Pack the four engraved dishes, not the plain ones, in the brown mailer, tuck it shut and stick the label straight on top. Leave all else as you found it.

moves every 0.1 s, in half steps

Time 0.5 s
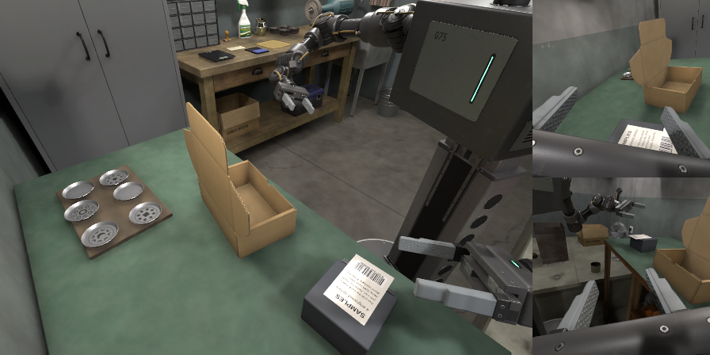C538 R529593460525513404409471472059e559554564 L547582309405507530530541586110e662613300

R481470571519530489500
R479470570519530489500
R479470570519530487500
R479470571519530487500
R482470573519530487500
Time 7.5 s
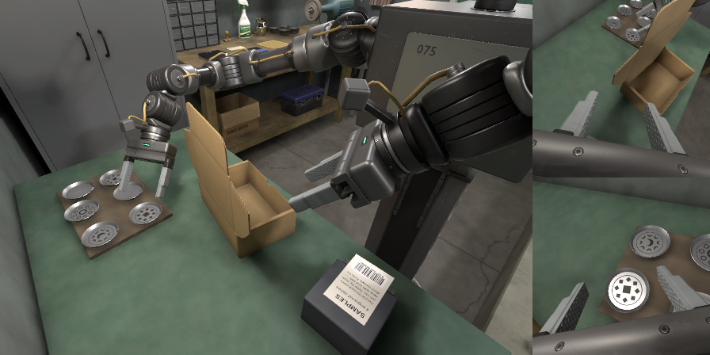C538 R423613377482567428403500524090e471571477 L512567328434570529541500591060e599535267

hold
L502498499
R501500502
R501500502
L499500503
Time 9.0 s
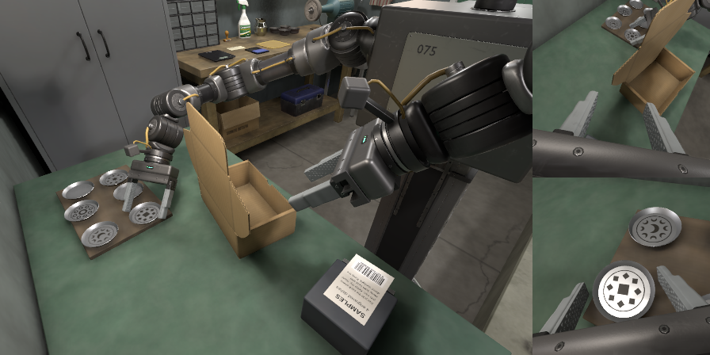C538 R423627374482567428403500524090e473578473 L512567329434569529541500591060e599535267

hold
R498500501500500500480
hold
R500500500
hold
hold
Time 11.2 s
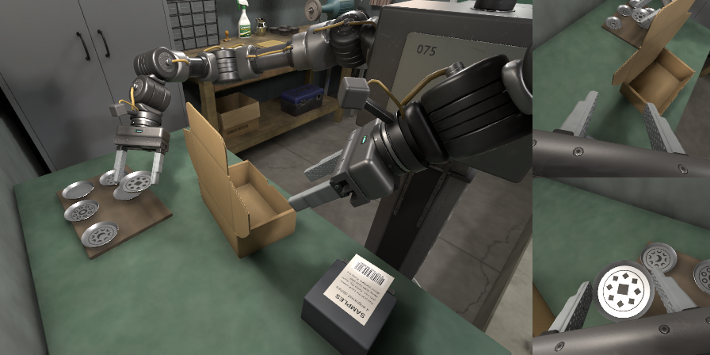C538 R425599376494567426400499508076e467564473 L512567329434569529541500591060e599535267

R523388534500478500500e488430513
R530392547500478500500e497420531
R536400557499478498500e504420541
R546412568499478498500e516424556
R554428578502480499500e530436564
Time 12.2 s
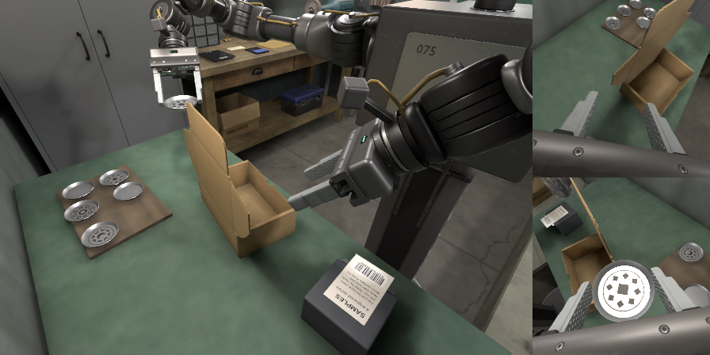C538 R452568408518567428403499475076e481537503 L512567329434569529541500591060e599535267

R604550517500484500500
R599560485500484500500
R592564460499486498500
R577564438499486498500
R568562424500486500500
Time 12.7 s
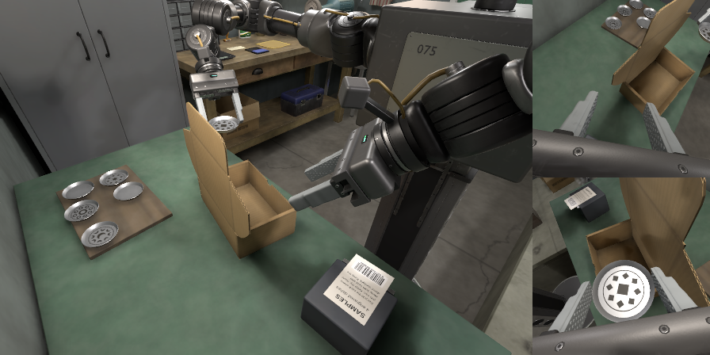C538 R476582403527567431407500463076e486535508 L512567329434569529541500591060e599535267

R558562415500486500500
R550560411500488500500
R545558409500488500500
R540558406500490500500
R535560404500490500500e450558399
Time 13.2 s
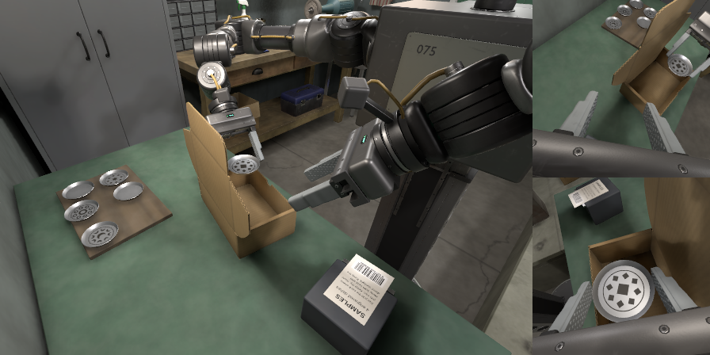C538 R488597381535567435412500453076e472549488 L512567329434570529541500591060e599535267

R531558410500490500500e461552406
R519536442e478536435
R509514478e494516477
hold
hold
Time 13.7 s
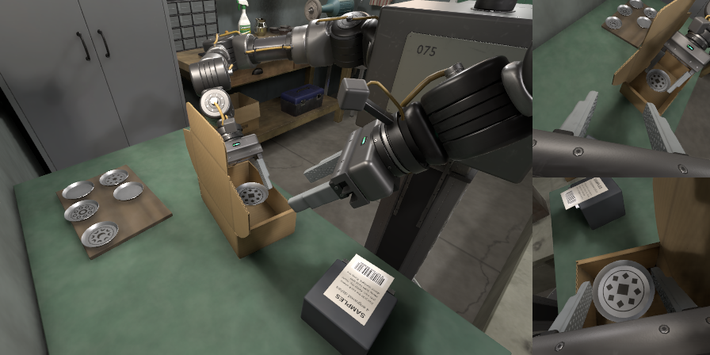C538 R492605368538567436414500449076e466557475 L512567329434569529541500591060e599535267

hold
hold
hold
R500500500
hold
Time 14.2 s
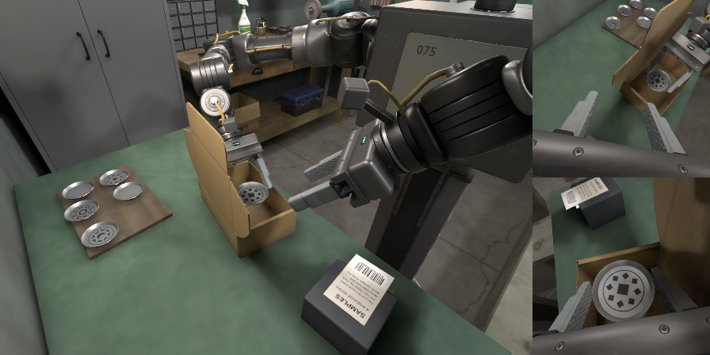C538 R492605368538567436414500449076e466557475 L512567328434569529541500591060e599535267

hold
R499500498
hold
R500498500
R501520502
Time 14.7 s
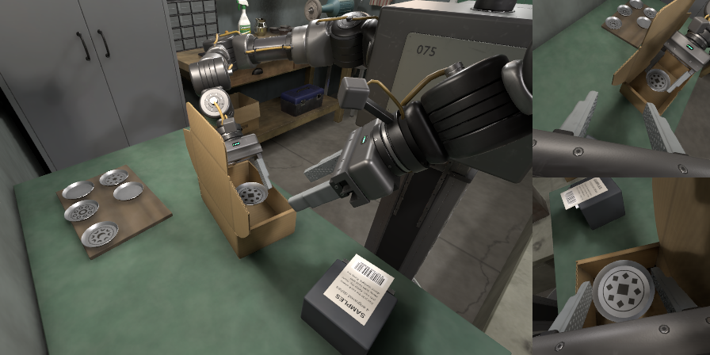C538 R492605368538567436414500449076e466557475 L512567329434569529541500591060e599535267

R499558503
R499590503
R497598503
R499584503
R499558503
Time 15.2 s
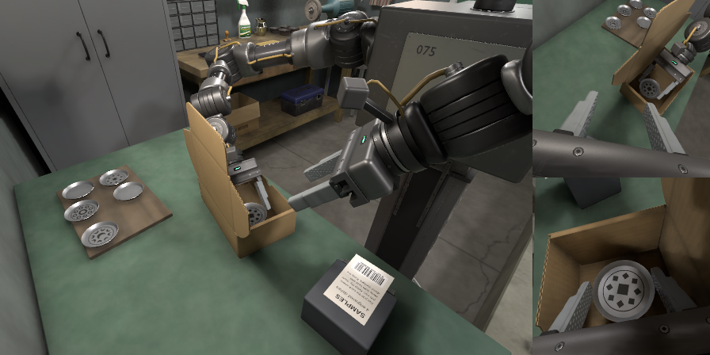C538 R492624369538567436414500449076e468565474 L512567329434570529541500591060e599535267

R501534502
R500516500
R500506500500498500514
R500502500
hold
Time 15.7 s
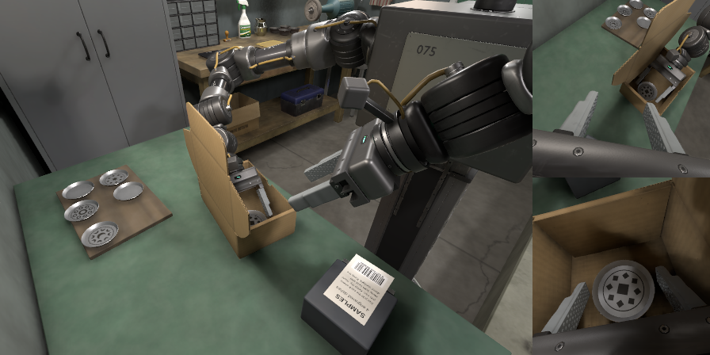C538 R492629369539567436415500448090e468567474 L512567329434569529541500591060e599535267

R500500500
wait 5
R503498501
hold
hold
R500500500
hold
R500478500
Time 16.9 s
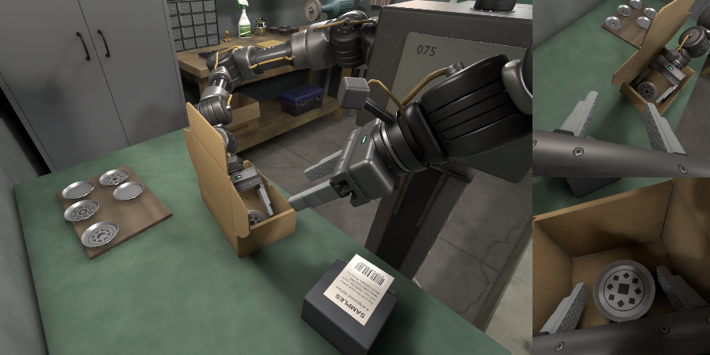C538 R492629369539567436415500448090e468567474 L512567329434569529541500591060e599535267

R500440500
R498408507500502500500
R496398518500504500500
R488408543500506500500
R476432573500508500500
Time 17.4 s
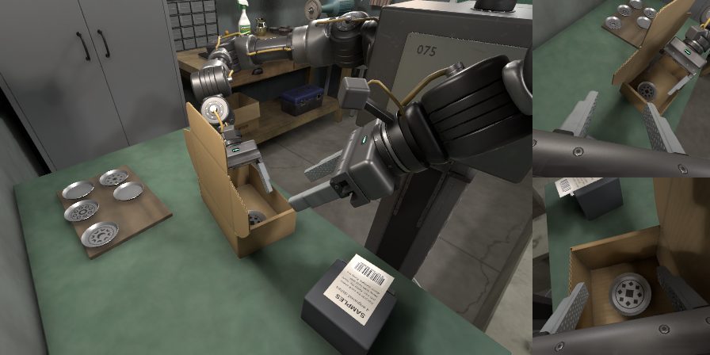C538 R491609373537567435413500450090e468557480 L512567328434569529541500591060e599535267

R465458596500508500500
R456478608500508500500
R453492609500508500500
R448500607500510500500
R441508600500510500500
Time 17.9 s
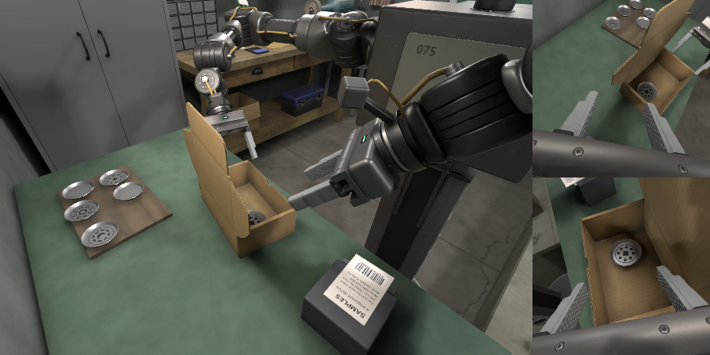C538 R480603399531567433409499458090e481541503 L512567329434569529541500591060e599535267

R433514595500510500500
R422522584500512500500
R410528569500514500500
R401532543500514500500
R393532510500514500500
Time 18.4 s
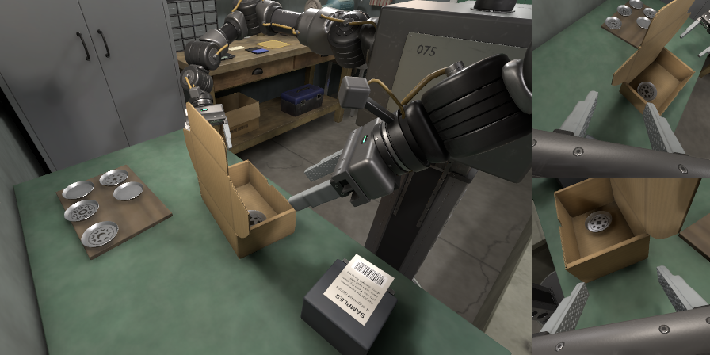C538 R459609418524567429405499467090e487535508 L512567329434569529541500591060e599535267

R391530476500514500500
R395524447502516499500
R405518426502518499500
R414512412501520502500e452552426
R421506406501520502500e454538421
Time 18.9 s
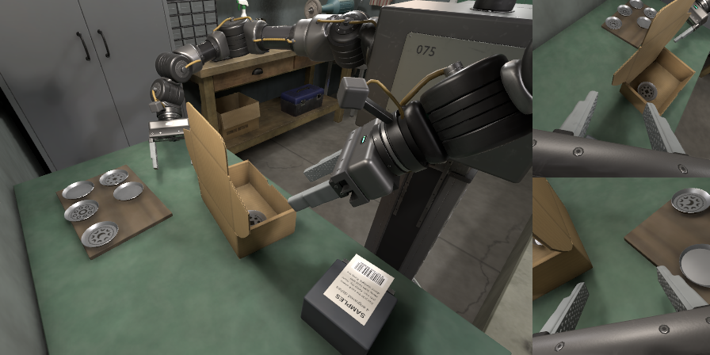C538 R434615406514567427402500481090e475550493 L512567329434570529541500591060e599535267

R426500402501522502500
R429498398500524500500
R432496395500526500500
R433494393501528502500
R437490391501530502500
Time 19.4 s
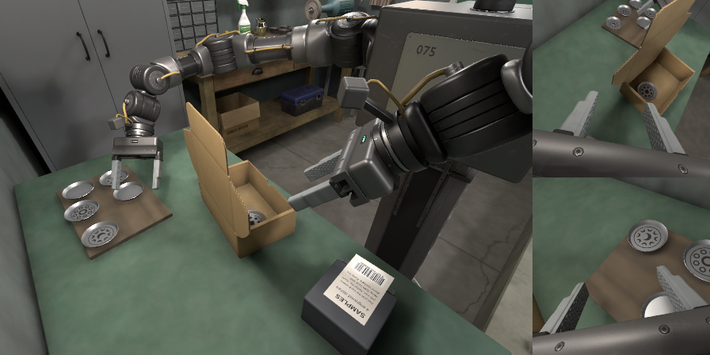C538 R416615382499567425400500501090e465557472 L512567329434570529541500591060e599535267

R438486390501532502500
R438484390500534500500
R453488413500528500500
R476492451
hold
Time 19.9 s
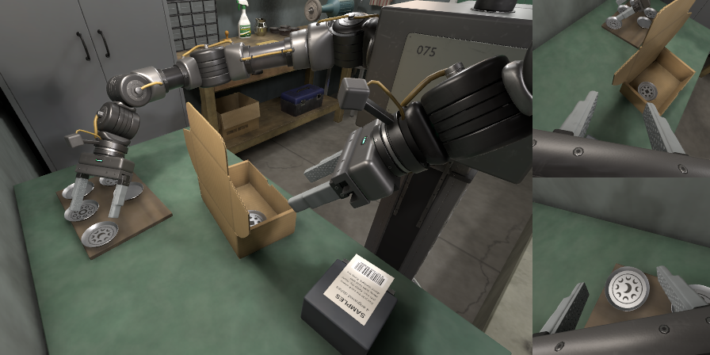C538 R403612360483567428403501523090e461559452 L512567328434569529541500591060e599535267

hold
hold
R499536492
R496570484501502502500
R496576482
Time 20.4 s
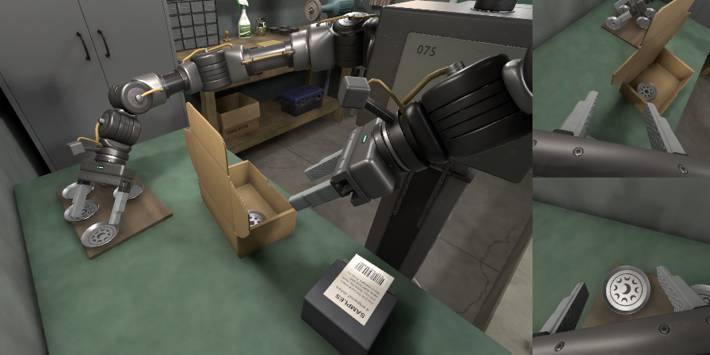C538 R403619359482567428403500524090e462562450 L512567329434569529541500591060e599535267

R496554489
R498528494
R501514497
R501502497
hold
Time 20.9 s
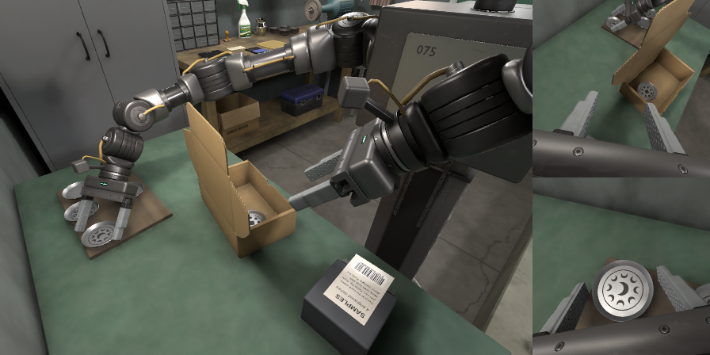C538 R402626357481567428403499524090e462566446 L512567329434569529541500591060e599535267

hold
R500500500500500500481
hold
hold
hold
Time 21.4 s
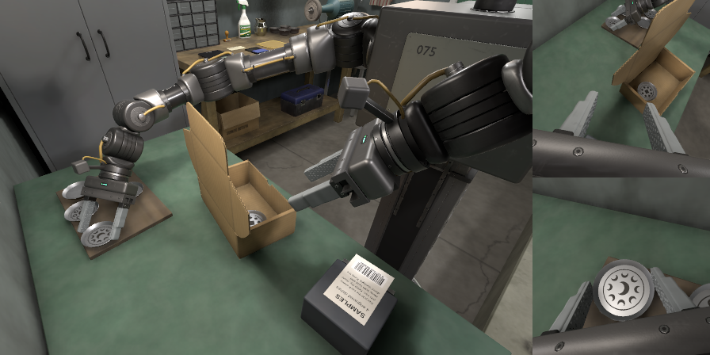C538 R402627357481567428403499524074e462566446 L512567329434569529541500591060e599535267

hold
hold
R500500500
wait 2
R502474499500498500500
R503442501500492500500
R509408507500480500500
R517394517500468500500
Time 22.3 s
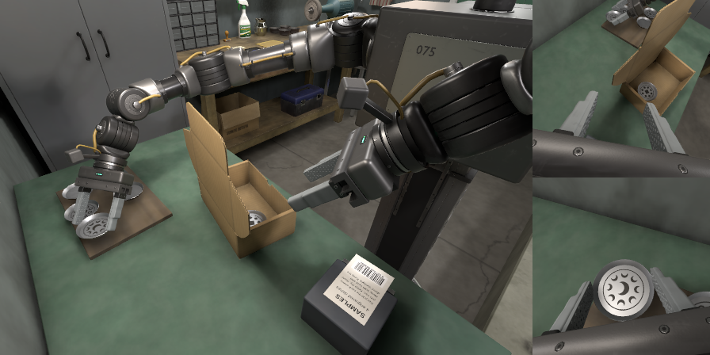C538 R403617357486567427402499518074e461561447 L512567329434570529541500591060e599535267

R526388529500462500500
R534390541500462500500
R542400555502466499500
R549406565501468497500
R556416571499470498500
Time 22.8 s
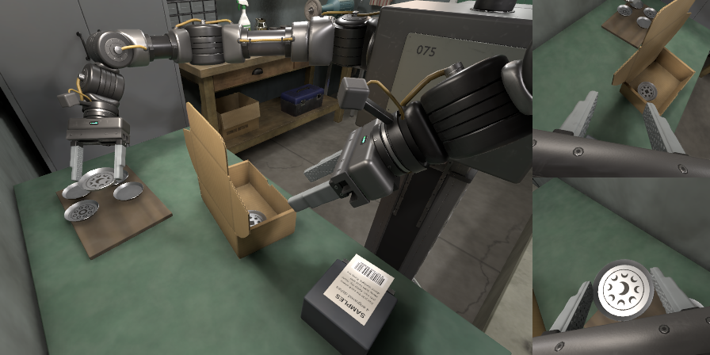C538 R411591368508567426401499489074e459544453 L512567329434569529541500591060e599535267

R562424575500472500500e511452566
R568434580500474500500e515454582
R572440585500478500500e523456585
R579450586501480497500e529466591
R582458585501480497500e533476590
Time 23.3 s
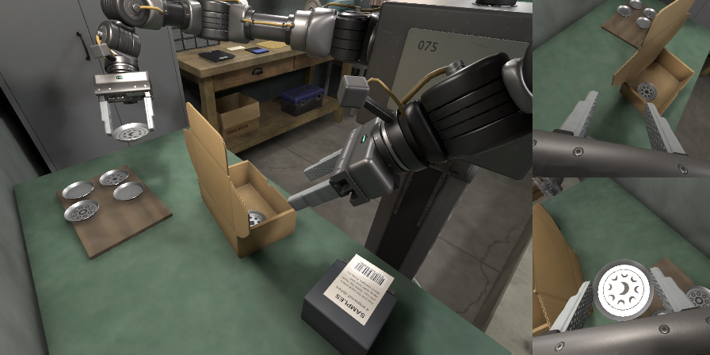C538 R428574388522567429405499469074e464533473 L512566329434569529541500591060e599535267

R590470582501482497500e538496586
R591472575499484498500
R600486570500486500500
R606500563500488500500
R612514544500488500500
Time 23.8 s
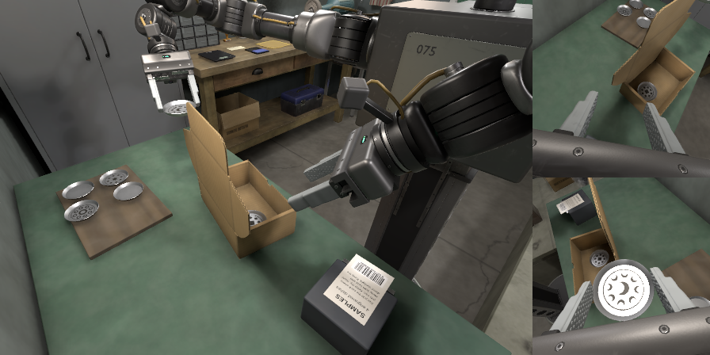C538 R451569406531567433409499458074e476535495 L512567329434569529541500591060e599535267

R613528523499490498500
R608544492499492498500
R599556468499494498500
R586564445499494498500
R573566431499494498500
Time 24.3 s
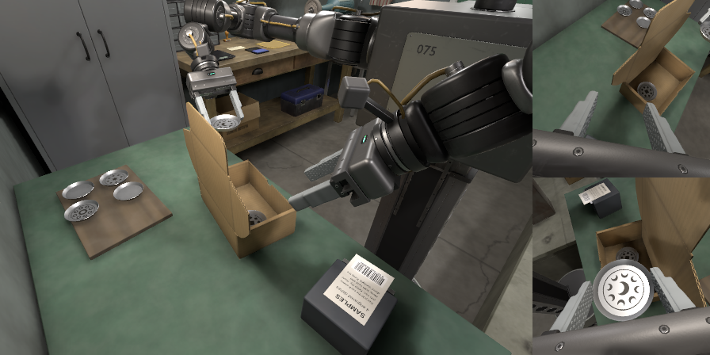C538 R477580403535567435412499452074e483539505 L512567329434569529541500591060e599535267

R560568418
R549566414500498500500
R541566408500498500500
R535564404e444510410
R529564400
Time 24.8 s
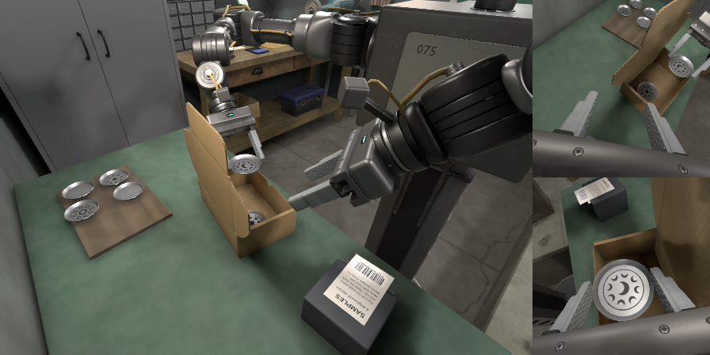C538 R489597382538567436414500449074e471541488 L512567329434570529541500591060e599535267

R524558404
R515540437500500500500
hold
hold
hold
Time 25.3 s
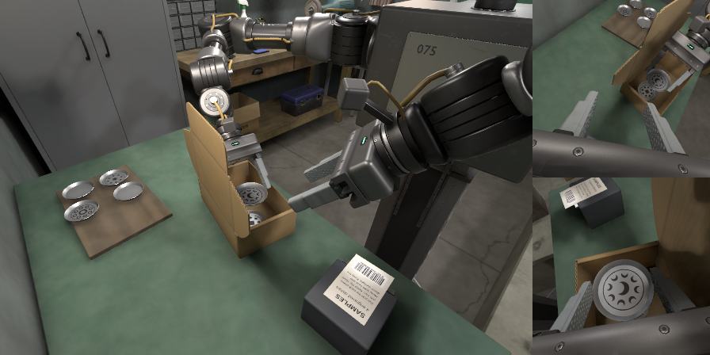C538 R492605369538567436414500449074e465544475 L512567329434569529541500591060e599535267

R502500499
R501506497
R499536498
R498568501
R499588503
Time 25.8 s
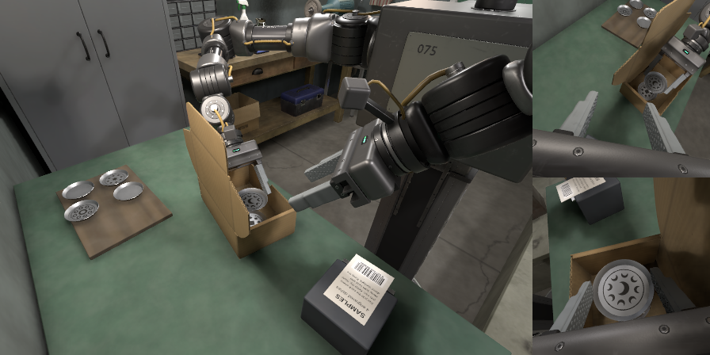C538 R492612369538567436414500449074e464547473 L512567328434569529541500591060e599535267

R499584503
R498564501500498500500
R500542500
R500522500e497502492
R503510501500502500516
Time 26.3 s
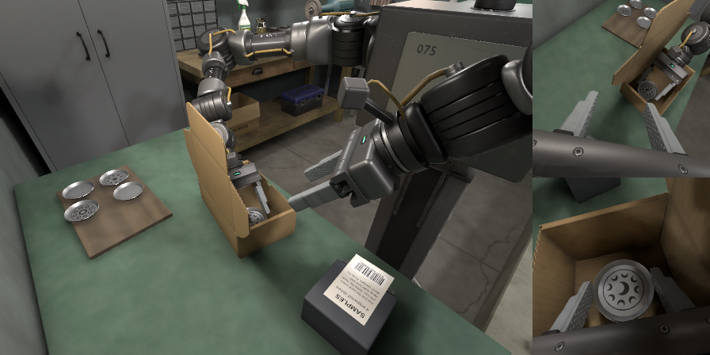C538 R492627369539567437415500448074e464553470 L512567329434569529541500591060e599535267

R500502500
R500502500500500500500
hold
hold
hold
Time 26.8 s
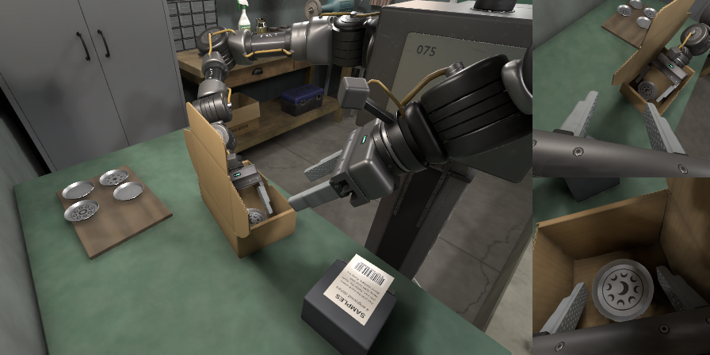C538 R491627369538567436414500448090e464553470 L512567329434569529541500591060e599535267

R503460501
R500420504
R494398517498508501500
R487408539500514500500
R476430568500518500500
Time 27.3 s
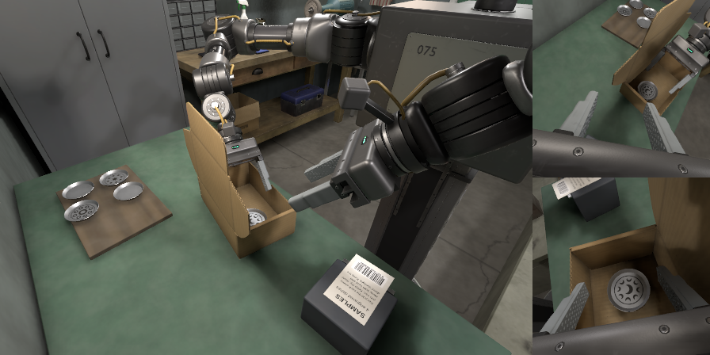C538 R490608374534567434411499454090e466546479 L512567328434569529541500591060e599535267

R467452589500520500500
R461474602499520498500
R455486604499518498500
R449496604500518500500
R445502599500518500500
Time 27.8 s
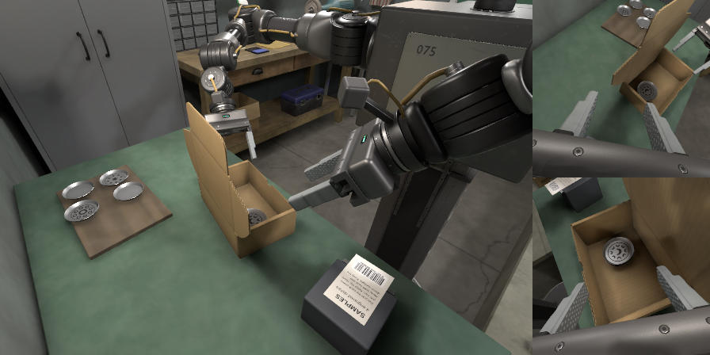C538 R478603400522567429405500470090e483541505 L512567329434569529541500591060e599535267

R435508594500518500500
R425512585500518500500e547502542
R410516569502520499500
R399516545500520500500
R391518517502520499500
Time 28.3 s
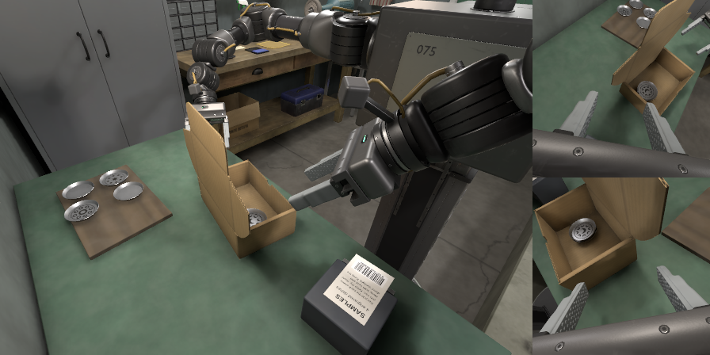C538 R457606417510566426401500486090e492541514 L512567329434569529541500591060e599535267

R385518489501518502500
R388514467501520502500
R389512453501522502500
R395510445500522500500
R396508438500524500500
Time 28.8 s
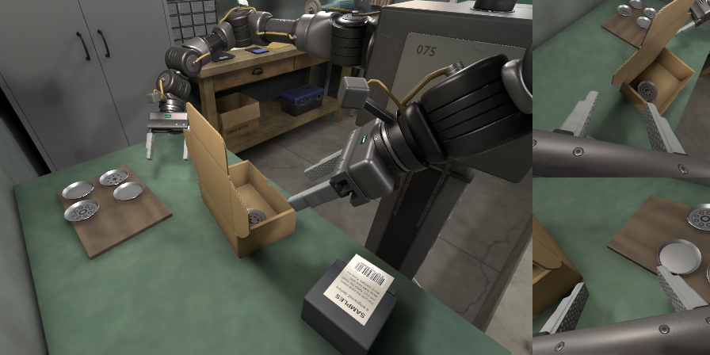C538 R429610408498566425400500503090e480542501 L512567329434569529541500591060e599535267

R399508433500524500500
R400506430501526502500
R400506430501528502500e453506417
R400504430501530502500
R401504432500530500500
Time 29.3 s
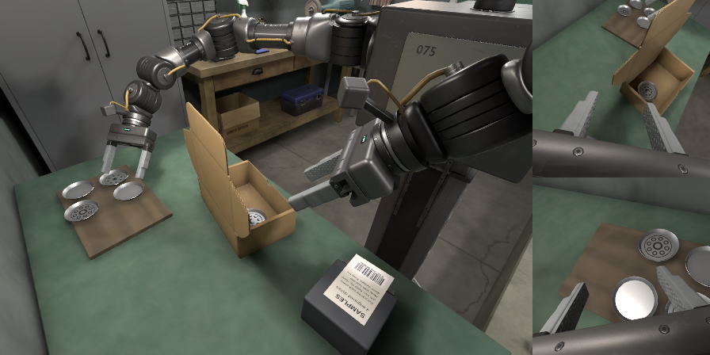C538 R403611392481567428403500526090e467545481 L512567329434569529541500591060e599535267

R401506432500532500500
R399504433501534502500
R406504436501534502500
R441502456500524500500
R478500480
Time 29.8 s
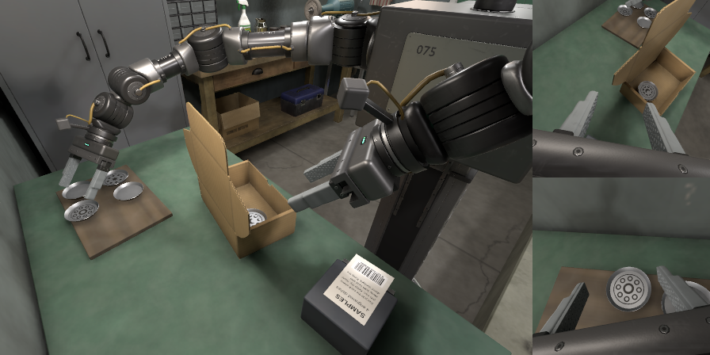C538 R383613379465567435412501548090e460548457 L512567328434570529541500591060e599535267

R497498497
hold
hold
R495536491501500502500
R490568484
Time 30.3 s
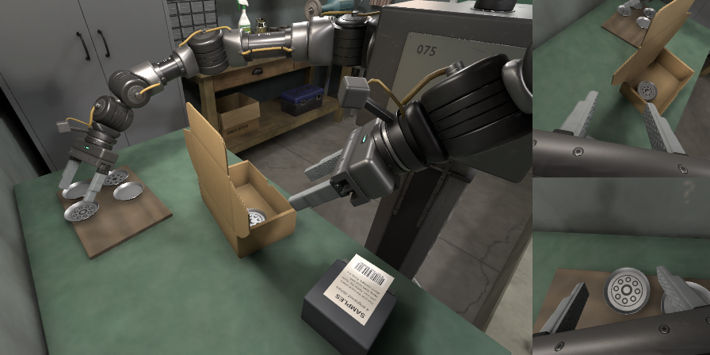C538 R382617378464567435413500548090e460550455 L512567329434569529541500591060e599535267

R491574486
R492552490
R496528495
R499512498
hold
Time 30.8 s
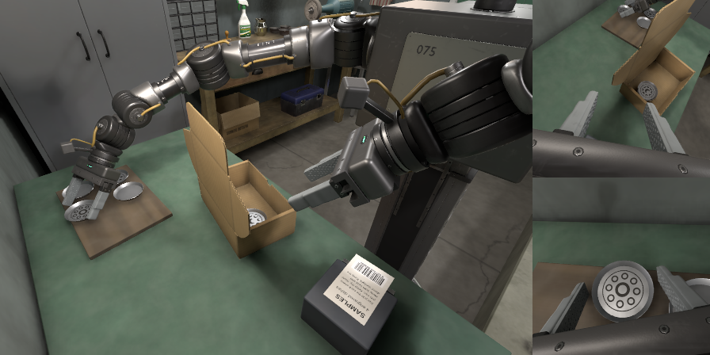C538 R381627376464567435413500549090e460557448 L512567329434569529541500591060e599535267

hold
R500500500500500500481
hold
R500500500
hold
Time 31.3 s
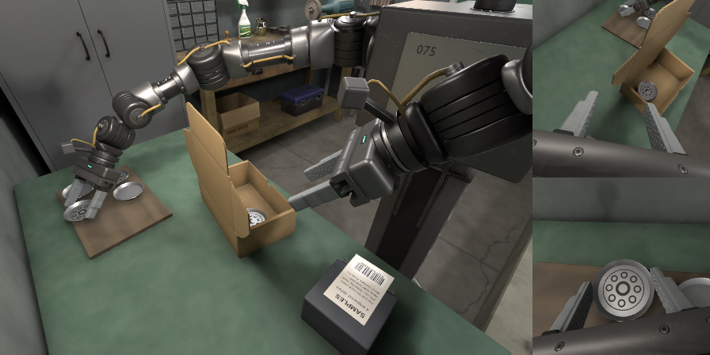C538 R381627376464567435413500549074e460557448 L512567329434569529541500591060e599535267

hold
hold
R503474503
R509448512500498500500
R529434538500494500500
R552440566500488500500
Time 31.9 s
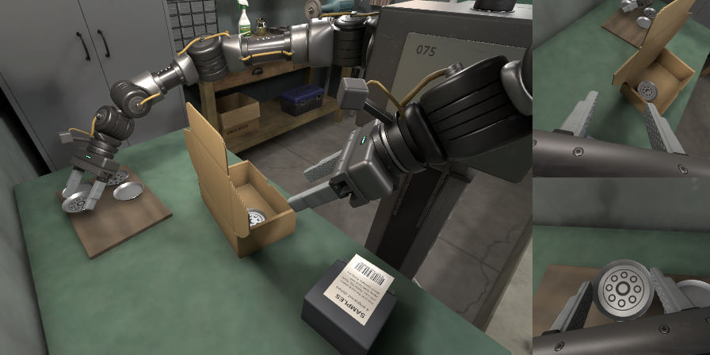C538 R383619379465567434412500547074e460552455 L512567328434569529541500591060e599535267

R568450586500486500500
R574460590500484500500
R579468588500482500500
R582472585500480500500
R588474583499478498500
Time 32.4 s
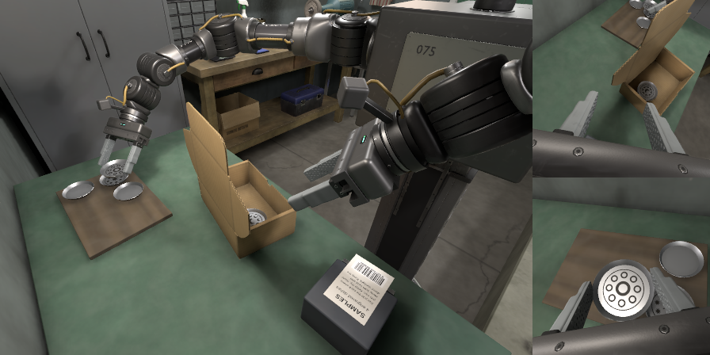C538 R401609401473567431406499535074e469544485 L512567329434569529541500591060e599535267

R591476580499478498500
R595478574499476498500
R602480569500474500500
R609482558500474500500
R616484549499474498500e564496564
